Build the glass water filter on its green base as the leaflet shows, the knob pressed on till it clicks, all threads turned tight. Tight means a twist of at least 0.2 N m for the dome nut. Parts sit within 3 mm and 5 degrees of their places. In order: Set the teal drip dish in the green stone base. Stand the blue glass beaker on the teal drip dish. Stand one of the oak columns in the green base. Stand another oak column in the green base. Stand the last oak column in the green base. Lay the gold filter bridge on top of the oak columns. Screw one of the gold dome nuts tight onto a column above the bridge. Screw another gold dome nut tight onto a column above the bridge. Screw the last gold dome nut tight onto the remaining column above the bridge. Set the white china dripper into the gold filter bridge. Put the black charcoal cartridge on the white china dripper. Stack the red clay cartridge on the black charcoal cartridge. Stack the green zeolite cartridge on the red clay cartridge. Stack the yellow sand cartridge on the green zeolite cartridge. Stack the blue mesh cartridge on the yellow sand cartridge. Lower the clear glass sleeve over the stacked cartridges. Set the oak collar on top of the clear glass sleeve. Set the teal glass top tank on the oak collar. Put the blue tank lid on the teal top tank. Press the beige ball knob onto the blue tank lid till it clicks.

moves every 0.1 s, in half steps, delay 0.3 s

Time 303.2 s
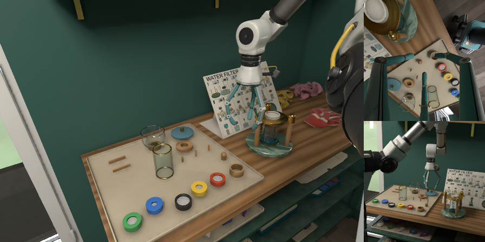C528 R547598424500600501448501414066t500460700i534520700m466520699e598461385

R406532415499458502500
R407534414499458502500e421534549
R406532415499458502500e423546550
R406534415499458502500
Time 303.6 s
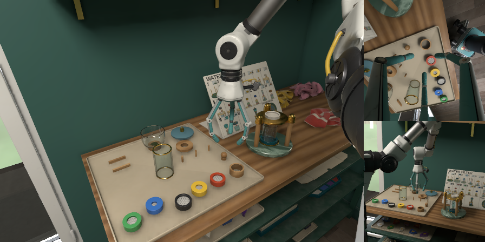C528 R530604410501600501471501404066t500460700i534520700m466520699e585463391

R405532417499458502500
R405534417499458502500e399550532
R406538418500458503500e399556529
R420548426499462502500e411570533
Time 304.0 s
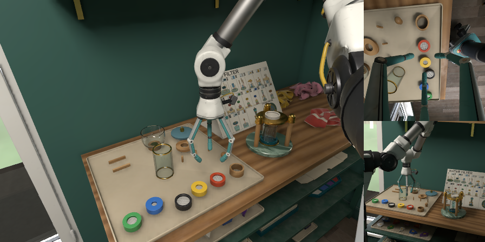C528 R513611395501600500497500400066t500460700i534520700m466520699e569468398

R442560444499466502500e418568526
R463562465499472502500e436560520
R483554483500480503500
R496536492500488503500
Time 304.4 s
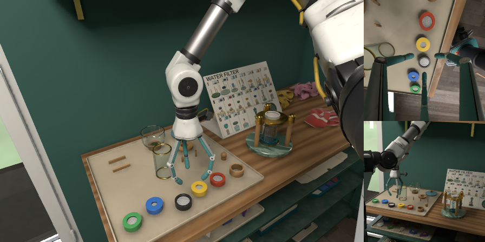C528 R497618381501600501522500403066t500460700i534520700m466520699e548476402

R501518496
hold
hold
hold
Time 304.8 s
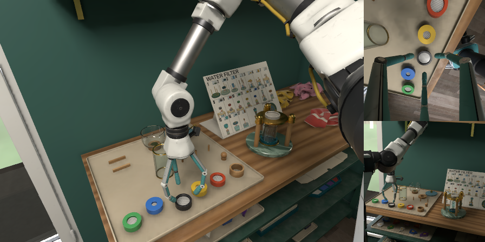C528 R492628377501600500536500407066t500460700i534520700m466520699e538484404

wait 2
R502498497
R504498498
hold
R502498497
hold
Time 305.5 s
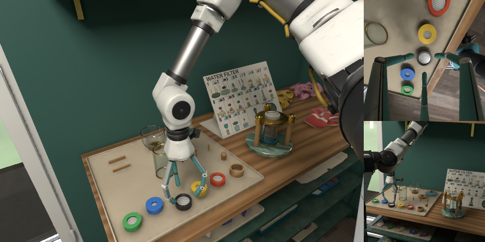C528 R492629377500600500536500407066t500460700i534520700m466520699e537484404

hold
R502520497e500530517
R502542497t500503500i498499500m502498500e494550525
R501550498t500505500i496497500m504497500
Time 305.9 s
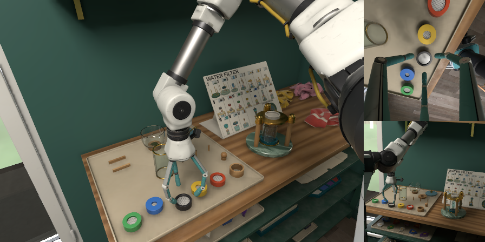C528 R492629377500600500536500407066t500460700i534520700m466520699e537484404

R500544500t500505500
R501526498t500505500i496497500m504498500
Rt500505500i495498500m505498500
Rt500505500i495498500m505498500
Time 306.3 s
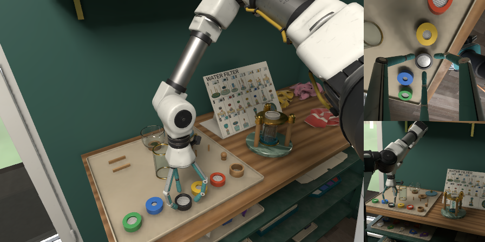C528 R492636377500600500536500407060t500464700i531518700m468518700e535490406

Rt500505500i495498500m504497500
Rt500503499i496498499m504497499
Rt500507498i491495497m509494497
Rt500511497i486491496m515491496
R501494498
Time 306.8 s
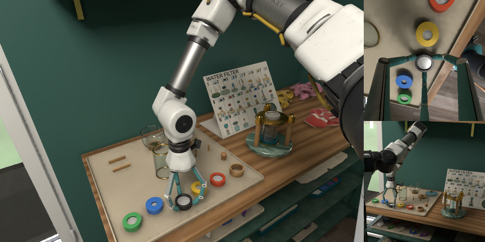C528 R492638377500600500536500407051t500469700i527516700m472517700e533492407

R506474502
R514452508
R537436527
R560432547
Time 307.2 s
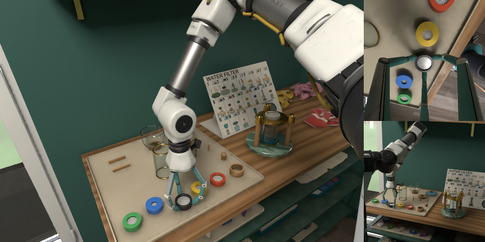C528 R492638377500600500536500407049t500470699i526515699m473516699e533492407

R578436563
R588440570
R590446569e650480492
R589446571e631468475
